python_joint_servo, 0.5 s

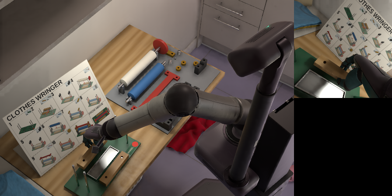R joints -74 51 -27 96 -24 8 66, 436 433 72, 0 0 -100, 94 33 0, 28, tips 16 25 124, 23 68 126, 6 68 125, -10 43 56, -22 42 51. Torso joints 711. Base. Camera -411 837 1534, 49 -39 -78, -62 -78 0
arm.servo_j([-1.286, 0.896, -0.466, 1.673, -0.424, 0.135, 1.145])
arm.gripper.move(0.028)
arm.move_thumb(0.016, 0.025, 0.124)
arm.move_index(0.023, 0.068, 0.126)
arm.move_middle(0.006, 0.068, 0.125)
arm.move_ring(-0.010, 0.043, 0.056)
arm.move_little(-0.022, 0.042, 0.051)
torso.move(0.711)
base.move(0.000, 0.000, 0.000)

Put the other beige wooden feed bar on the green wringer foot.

arm.servo_j([-1.291, 0.928, -0.478, 1.675, -0.413, 0.089, 1.160])
arm.gripper.move(0.013)
arm.move_thumb(0.019, 0.056, 0.113)
arm.move_index(0.022, 0.052, 0.121)
arm.move_middle(0.005, 0.054, 0.120)
arm.move_ring(-0.010, 0.043, 0.055)
arm.move_little(-0.021, 0.041, 0.051)
